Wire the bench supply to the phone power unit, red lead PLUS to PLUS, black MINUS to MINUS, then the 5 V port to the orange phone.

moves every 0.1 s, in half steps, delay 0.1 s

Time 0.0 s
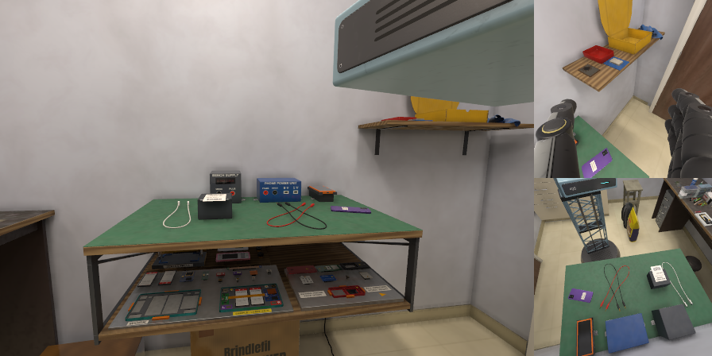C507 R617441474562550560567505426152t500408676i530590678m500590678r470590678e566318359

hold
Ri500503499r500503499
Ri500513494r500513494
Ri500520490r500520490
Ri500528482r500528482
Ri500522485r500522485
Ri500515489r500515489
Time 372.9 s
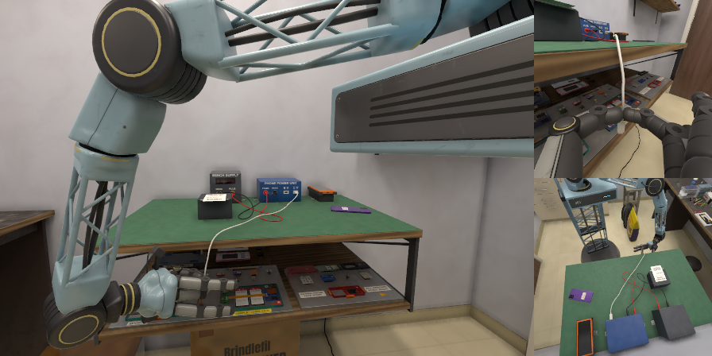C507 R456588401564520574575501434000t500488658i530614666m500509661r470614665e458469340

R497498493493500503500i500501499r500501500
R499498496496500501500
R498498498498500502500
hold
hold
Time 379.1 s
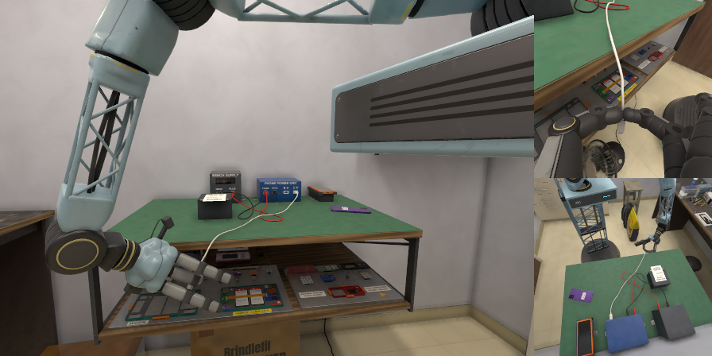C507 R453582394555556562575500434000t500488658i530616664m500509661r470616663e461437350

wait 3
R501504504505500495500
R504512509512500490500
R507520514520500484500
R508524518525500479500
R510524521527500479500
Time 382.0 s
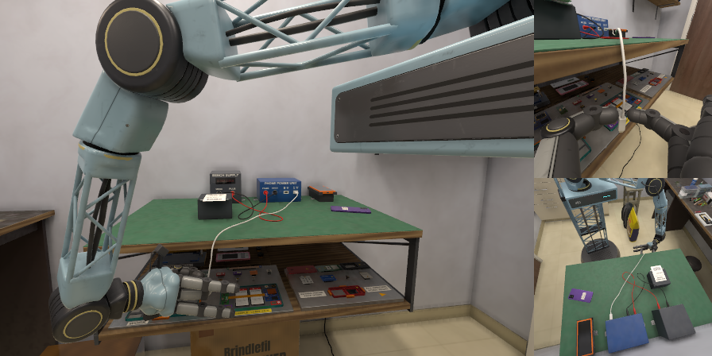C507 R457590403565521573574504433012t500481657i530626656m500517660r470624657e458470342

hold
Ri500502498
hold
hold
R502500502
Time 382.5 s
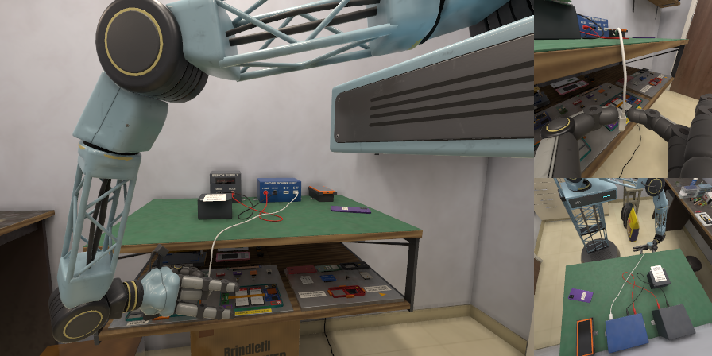C507 R457590403565521573574504433012t500481657i530623659m500517660r470625656e458470342

hold
R503502503
hold
R503500503
hold
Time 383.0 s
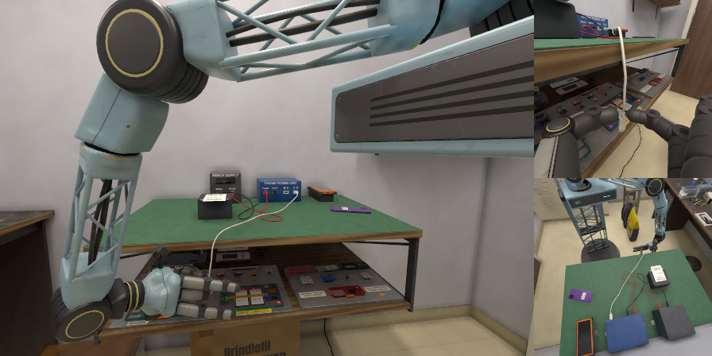C507 R457590404565520573574504433012t500481657i530623659m500517660r470625656e458470342

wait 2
Rt500503500i500502498m500497500
Rt500505500m500495500
hold
Rt500504500m500495500
Rt500503500m500495500
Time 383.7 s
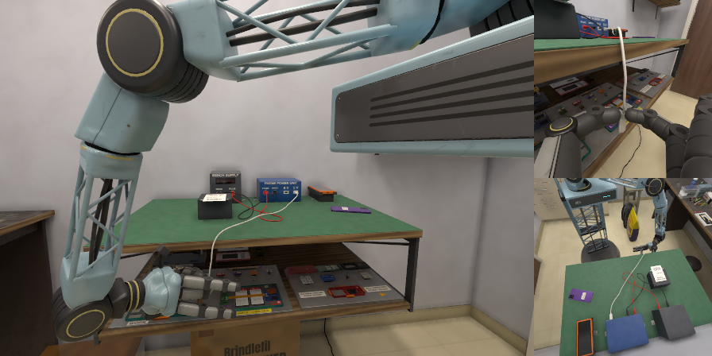C507 R458590404565521573574504433003t500486657i530622659m500512660r470625656e458470342

Rt500503500m500495500
Rt500504500m500496500
Rt500504500
Rt500500499m500497498r500499501
Rt500501499i500499500m500496498r500494505
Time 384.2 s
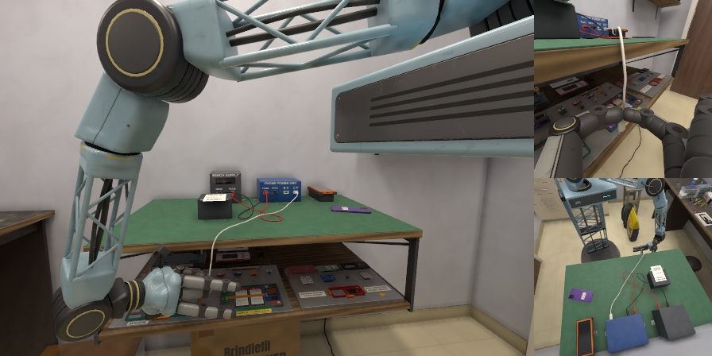C507 R458590404565521573574504433000t500489658i530622659m500509661r470625656e458470342

Ri500498502m500495498r500493506
Rt500502499i500497502m500496498r500493506
Ri500499501r500492506
hold
Ri500501499r500495504
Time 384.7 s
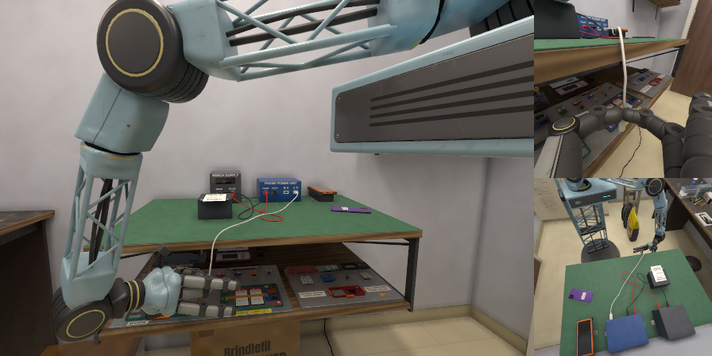C507 R458590404565521573574504433000t500488658i530616665m500507660r470614665e458470342

Rr500496502
Rr500497502
Rt500501499i500498501m500497498
Ri500497502
Ri500496502
Ri500496503
Ri500497502
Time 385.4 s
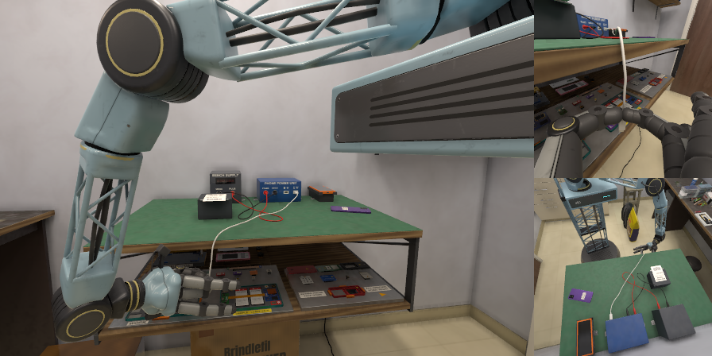C507 R458590404565521573574504433000t500487658i530613666m500507660r470611668e458470342

Rm500498498
Rt500501499
hold
Rm500498499
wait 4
Rt500500499i500501499m500499499r500501499
Rt500497500i500507495m500504500r500507495
Rt500494500i500512491m500509500r500512491
Rt500493501i500512491m500510501r500512491
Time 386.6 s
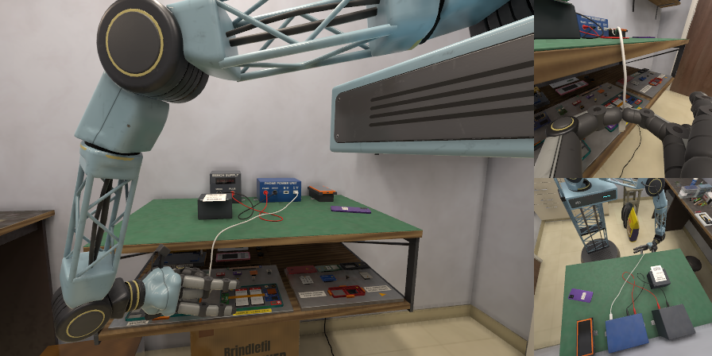C507 R458590404565521573574504433000t500486657i530614665m500509660r470614665e458470342

Ri500509493m500507501r500508493
Rt500497500m500503500
Rt500499500r500502498
hold
Rt500501501m500499500
hold
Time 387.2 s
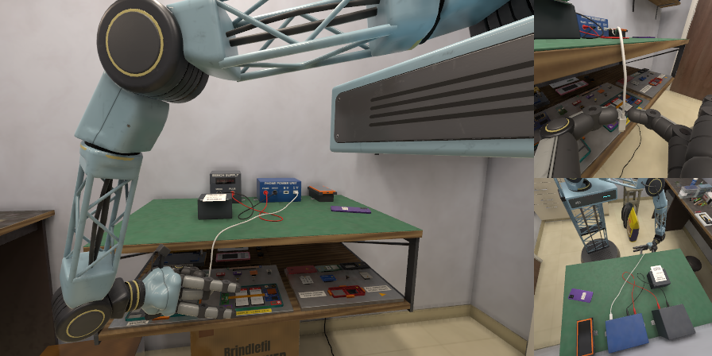C507 R458590404565521573574504433012t500481658i530625657m500517660r470625656e458470342

R502500500t500501500
R503502503
R505502505
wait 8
Rt500503500m500497500
Rt500505500m500495500
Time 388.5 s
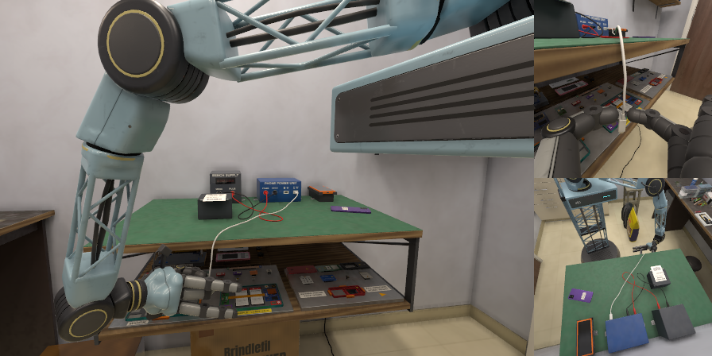C507 R458590405565521573574504433011t500482658i530625657m500516660r470625656e458470342

Rm500495500
Rt500504500m500495500
Rt500504500m500495500
Rt500504500m500495500
Rt500504500
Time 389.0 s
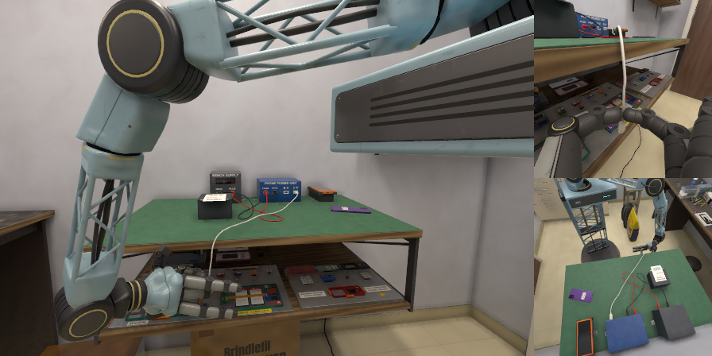C507 R458590405565521573574504433000t500487658i530625657m500509660r470625656e458470342

Rt500500499m500498498r500499501
Rt500502498i500497503m500494496r500495504
Rt500504496i500493506m500491494r500493506
Rt500505496i500491508m500491494r500492506
Rt500506496i500492507m500490494r500492506
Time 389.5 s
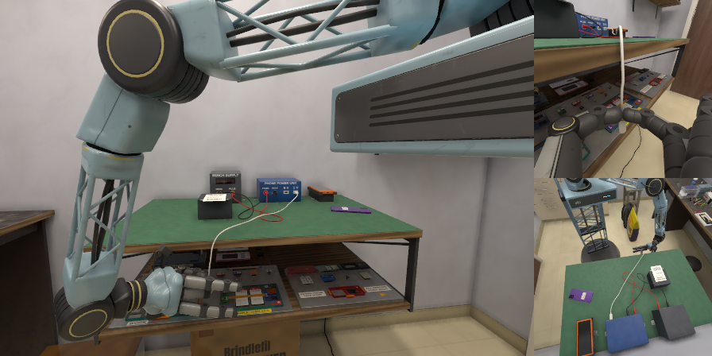C507 R458590405565521573574504433000t500487658i530621660m500509660r470620661e458470342

Ri500492506r500492506
Ri500492506r500492505
Ri500494504r500492505
Rr500492505
Rr500492505
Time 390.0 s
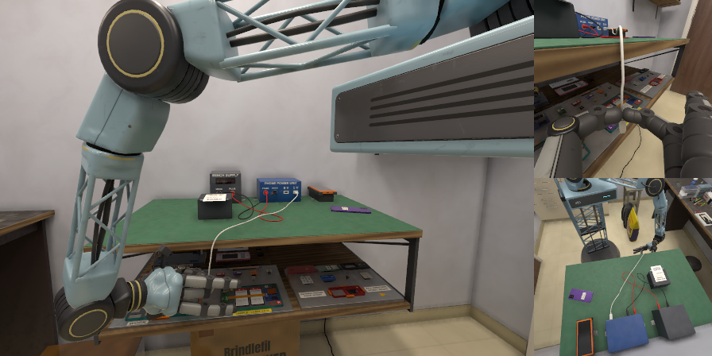C507 R458590405565521573574504433000t500487658i530608670m500509660r470607669e458470342

Ri500497502r500492504
Ri500496503r500492504
Rr500493504
Ri500499500r500495503
Ri500502498
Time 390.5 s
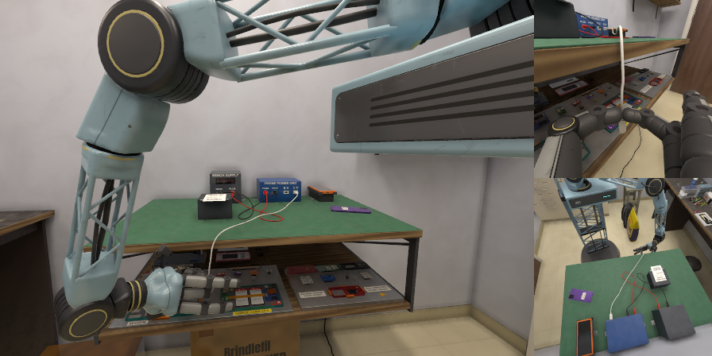C507 R458590405565521573574504433000t500487658i530604673m500509660r470596676e458470342

hold
Ri500498501
Ri500494503
hold
R500498500
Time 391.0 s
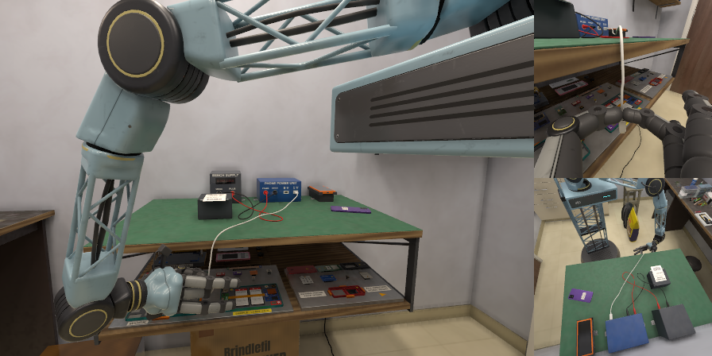C507 R458590405565521573574504433000t500487658i530601673m500509660r470595676e458470342

R497496495498500502500i500495502
R494492489494498501500
R492490482491498502500i500495502
R490488481491500502500
R491490486493500503500
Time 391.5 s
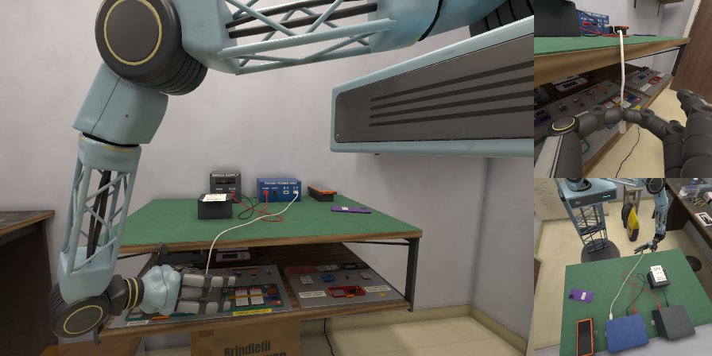C507 R456588402564525573575501434000t500487658i530595676m500508660r470595676e458465342

R496494491496500501500
R497496493
R497498495498500500500
hold
hold
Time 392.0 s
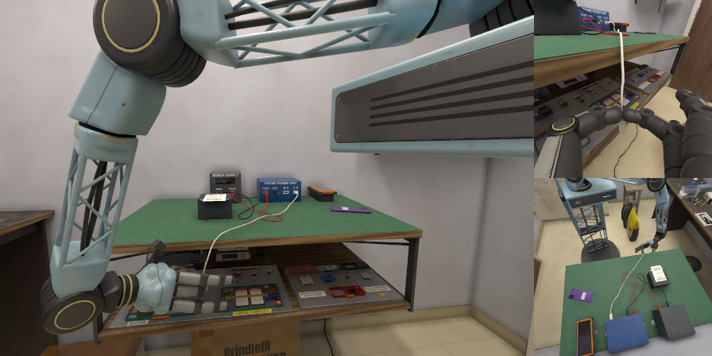C507 R455588400564527572575500434000t500487658i530595676m500508660r470595676e458463342

hold
hold
R499494496495500505500t500507495i500501500m500488493r500501499
R498486491487500512500t500512492i500503499m500482488r500502499
R495478485482500517500t500514491i500501499m500479485
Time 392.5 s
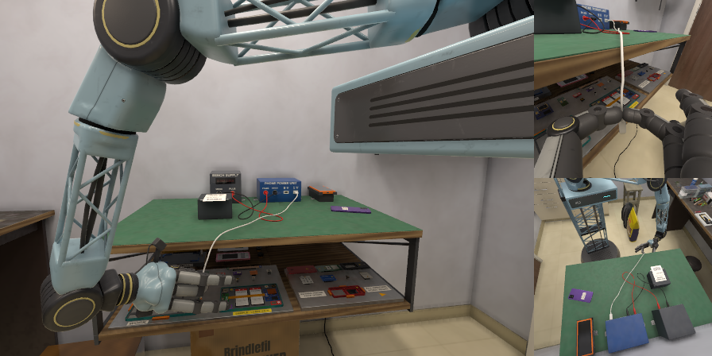C507 R455587399563532571575500434000t500488658i530596676m500507659r470596676e458458343

R494476480477500520500i500499500m500480486r500501500
R492474478475500523500m500479486r500499501
R492472480475502523500r500498501
R493478484478502518500t500514491
R494484489485500511500i500499501
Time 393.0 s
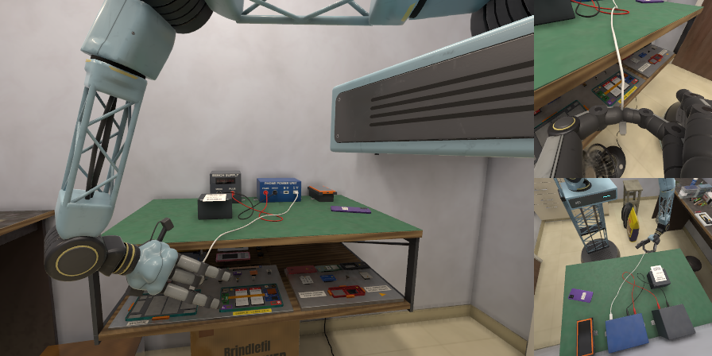C507 R453581394555555563575501434000t500488658i530596676m500507660r470596676e460439348

R498490491491500506500t500513492m500480487r500499500e511470523
R499494496493502505500t500510494i500497501m500485491r500497501e508482518
R500498500t500507496i500497501m500489494
Ri500498501r500499500
Ri500501500r500501500
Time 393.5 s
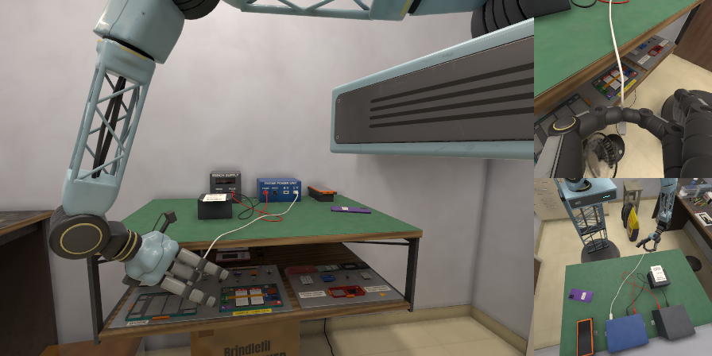C507 R452580393553561559575500433000t500488659i530593677m500507660r470592677e462431353

hold
hold
hold
hold
R500488500495500505500
R498478500487500512500
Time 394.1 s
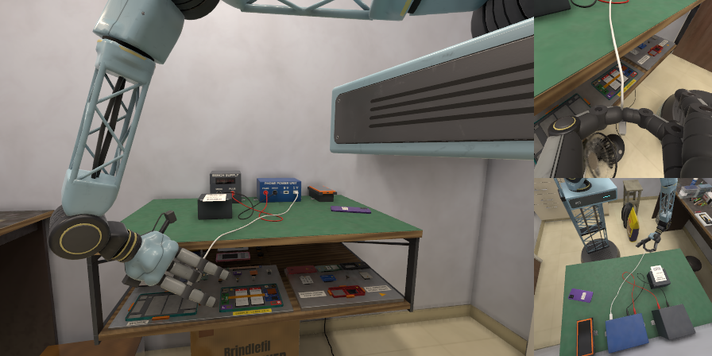C507 R452580393552563558575500433000t500488659i530594677m500507660r470594677e463430353

R498464500477502520500t500508495i500501499m500488493
R498458500471502522500r500501499
R498452502468504524500
R497452503468504524500t500510494m500486491
R499450506468506524500t500511493m500484490
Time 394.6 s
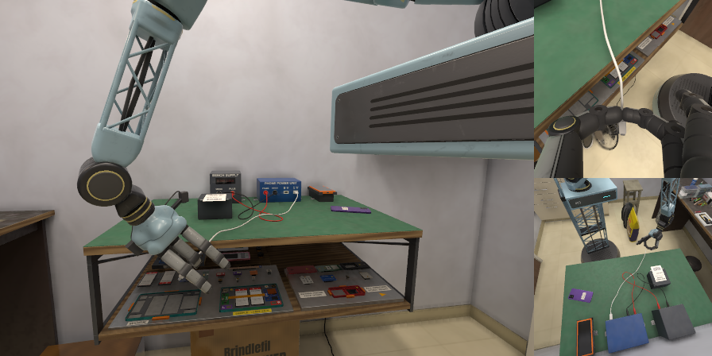C507 R452571392541581543574499432000t500488659i530595676m500507660r470594676e472412364

R502446509468508526500t500512492m500482488
R507442516470510526500t500514491m500480486
R510438522470510524500t500515490m500478484
R514434532472514525500e598430568
R518432539472516525500e595430551
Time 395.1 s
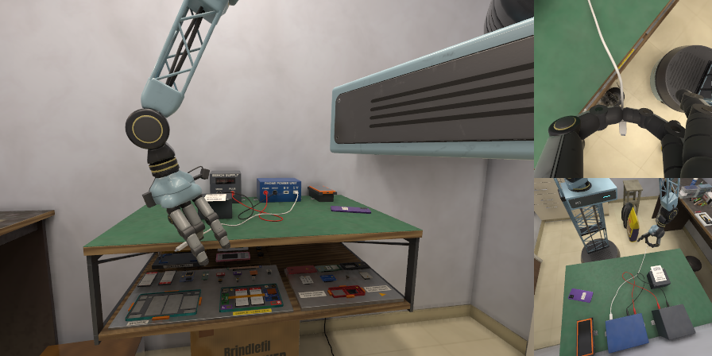C507 R452557395523596517569497428000t500489659i530595676m500507660r470595676e492392383

R524430542474520525500e596432541
R529430545477522524500e599440542
R539434549479528520500e603450543
R548440551484532517500e605458543
R556448553489534514500e597462535
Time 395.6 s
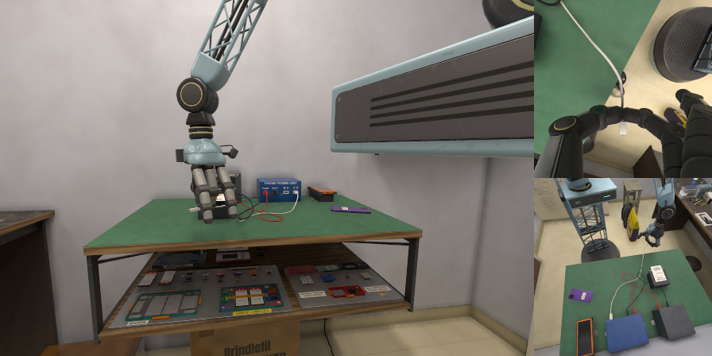C507 R461538407502600495551495414000t500489659i530595676m500507660r470595676e522373395

R558454555494536511500e589464523
R560458554494538509500e583466516
R560458552496538509500
R562462552496538509500
R565466551496538507500
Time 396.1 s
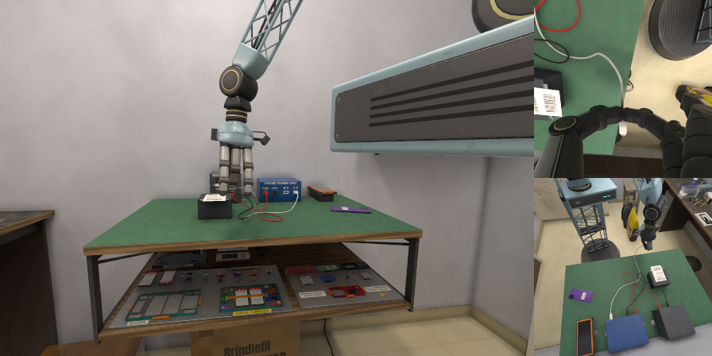C507 R476526420490599492520494402000t500489659i530595676m500507660r470595676e544363398

R565474549499538506500
R566480547499538506500
R568488543499538504500
R570492544501538504500
R571494542501538504500
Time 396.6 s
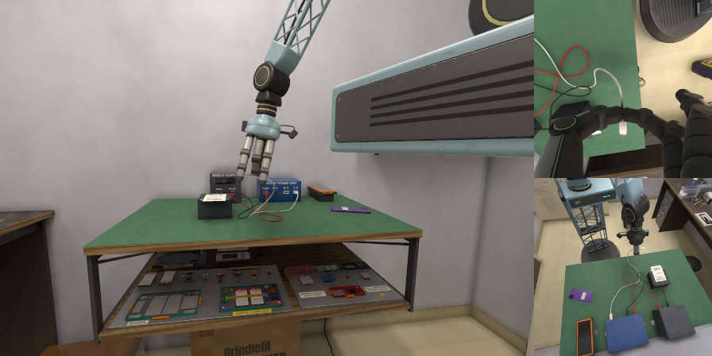C507 R493522432483598496486494401000t500489659i530595676m500507660r470595676e559358397

R568492543502538502500
R570494544502538502500
R569494541502538502500
R571494542502538502500
R572496544502538502500
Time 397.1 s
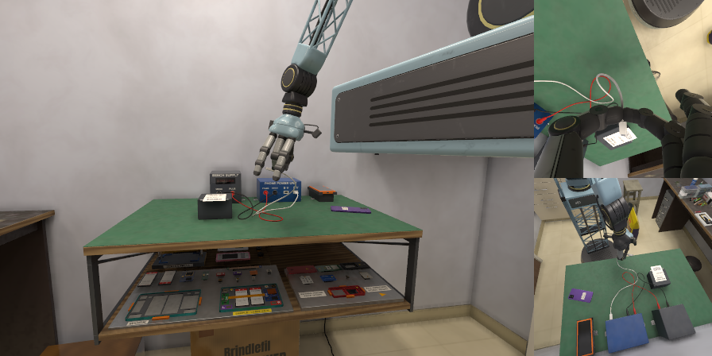C507 R511520443480598504453494412000t500489659i530595676m500507660r470595676e568355395

R574502547502538502500
R579508550502538500500
R583514553502538500500
R584518557502538498500
R586522555500538498500
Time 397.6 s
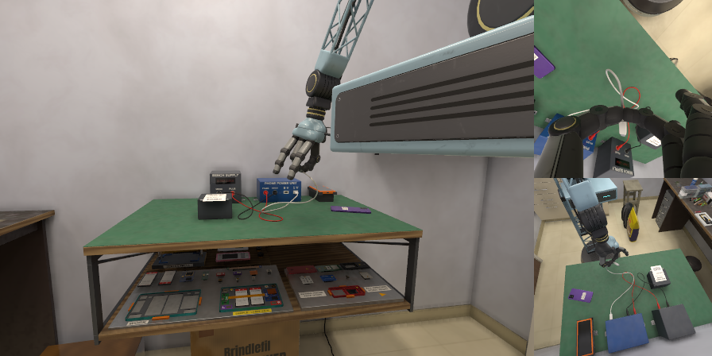C507 R530522455481598511429494430000t500489659i530595676m500507660r470595676e575355396

R586524555500540498500
R586524557503540497500
R584522557503538497500
R580526558503536497500
R576530563501532496500e497530534
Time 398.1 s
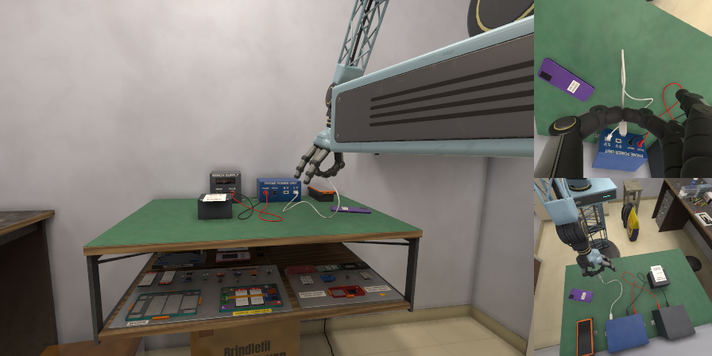C507 R554529472489598518407496462000t500489659i530595676m500507660r470595676e579361404

R564536563499526496500e491538541
R550538564499518496500t500514491i500499501m500479486r500499501e488542545
R540538564497514495500t500514490m500478485e488546547
R534540562497512497500t500514491m500479486e490550547
R532540562497510497500t500512492m500481488e490552545
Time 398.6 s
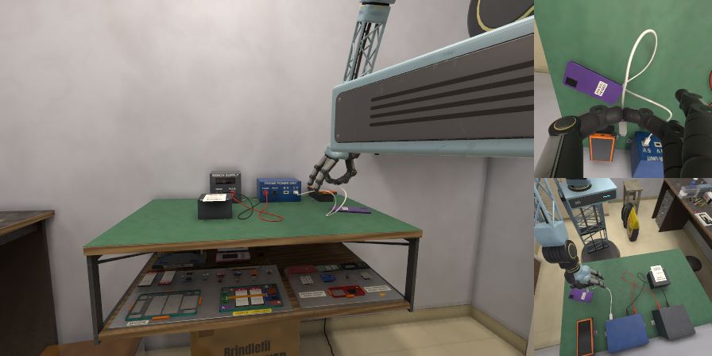C507 R567538487494598517402498478000t500489659i530594677m500507660r470594677e578370413

R530538560497508495500t500510493i500499500m500484490r500499500e491550543
R524530548497508495500m500485491
R515522534498506498500m500484490
R510512521t500508495m500488493
R508508512500502498500
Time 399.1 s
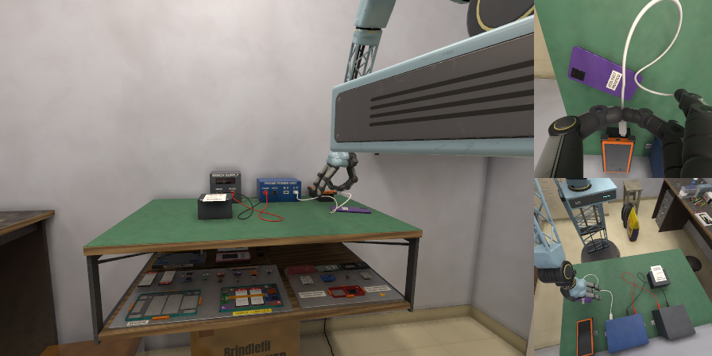C507 R573546499497599514401500485000t500489659i530593677m500507661r470593677e577381423

Ri500501500r500501500
hold
hold
hold
hold
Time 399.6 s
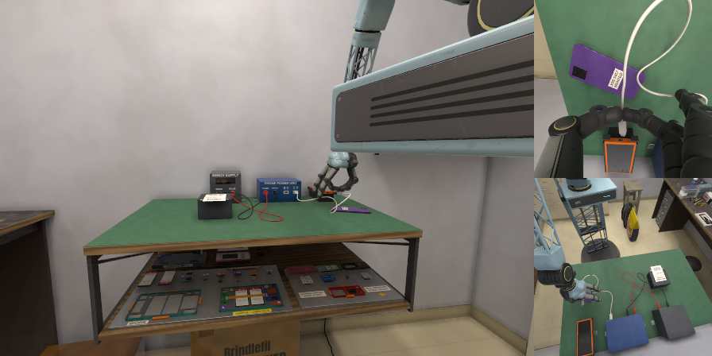C507 R574547500498599514401500485000t500488659i530594677m500507661r470594677e576383424

R498506508497502497500
R497512516491502494500
R493518525486504489500
R491520531484506486500
R491520533485506484500t500509494m500487492
R493520533487506485500t500508495m500488493
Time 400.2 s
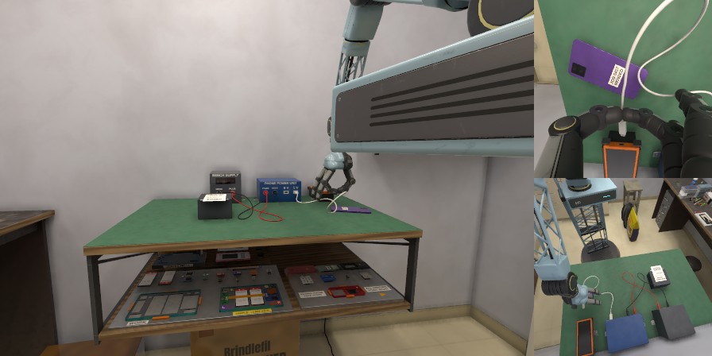C507 R573550505506600504401507488000t500488659i530594677m500507661r470594677e565393430

R494516529490504490500
R494512527493502492500
R497508524497502497500
R496504520
R499502514500500500500
